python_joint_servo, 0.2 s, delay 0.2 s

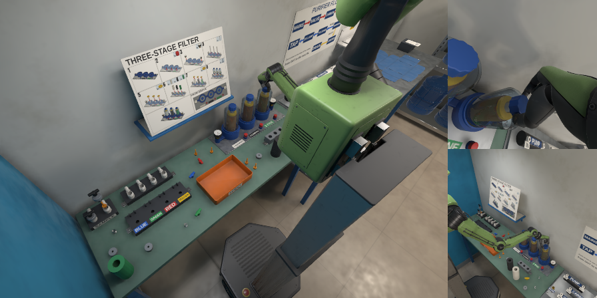R joints 31 21 63 -56 -10, 640 -418 215, -2 -41 -91, 100 -5 0, 24, tips 15 21 124, 14 74 125, 6 45 63, -10 43 55. Torso joints 936. Base. Camera -144 458 1010, 51 -39 -77, -57 -82 3
arm.servo_j([0.547, 0.366, 1.104, -0.984, -0.172])
arm.gripper.move(0.024)
arm.move_thumb(0.015, 0.021, 0.124)
arm.move_index(0.014, 0.074, 0.125)
arm.move_middle(0.006, 0.045, 0.063)
arm.move_ring(-0.010, 0.043, 0.055)
torso.move(0.936)
base.move(0.000, 0.000, 0.000)

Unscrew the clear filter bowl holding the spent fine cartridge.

arm.servo_j([0.545, 0.368, 1.105, -0.984, -0.171])
arm.gripper.move(0.037)
arm.move_thumb(0.016, 0.011, 0.124)
arm.move_index(0.015, 0.081, 0.125)
arm.move_middle(0.006, 0.045, 0.069)
arm.move_ring(-0.010, 0.040, 0.061)
